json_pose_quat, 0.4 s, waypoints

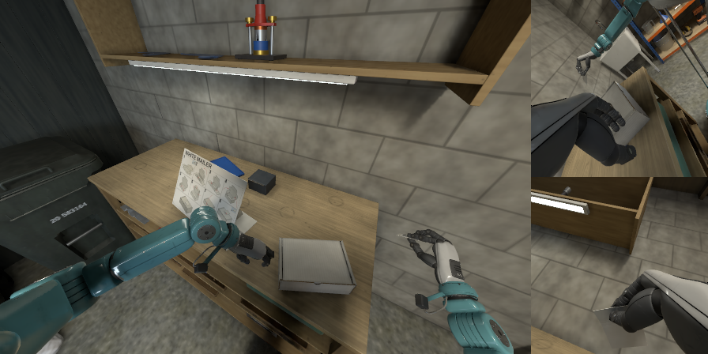R 516 -363 195, 86 24 -45, 50 -25 83, 0, tips 15 41 123, 20 50 125, 5 55 124. L 379 102 136, 15 -3 -99, -14 99 -5, 37, tips 15 -21 125, 21 -73 125, 4 -73 126. Base. Head 11 37. Camera 113 17 674, 78 16 -61, 20 -98 0
{"right": {"position": [0.516, -0.363, 0.195], "rotation": [0.231, 0.635, 0.567, 0.470], "gripper": 0.000, "thumb": [0.015, 0.041, 0.123], "index": [0.020, 0.050, 0.125], "middle": [0.005, 0.055, 0.124]}, "left": {"position": [0.379, 0.102, 0.136], "rotation": [0.076, -0.069, 0.994, -0.020], "gripper": 0.037, "thumb": [0.015, -0.021, 0.125], "index": [0.021, -0.073, 0.125], "middle": [0.004, -0.073, 0.126]}, "base": [0.000, 0.000, 0.000], "head": [0.201, 0.650]}

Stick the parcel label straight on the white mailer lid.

{"right": {"position": [0.495, -0.271, 0.192], "rotation": [0.111, 0.593, 0.600, 0.525], "thumb": [0.021, 0.064, 0.112], "index": [0.018, 0.029, 0.114], "middle": [0.005, 0.049, 0.121]}, "left": {"position": [0.409, 0.077, 0.134], "rotation": [0.081, -0.068, 0.994, -0.011], "index": [0.021, -0.072, 0.125]}, "head": [0.200, 0.652]}
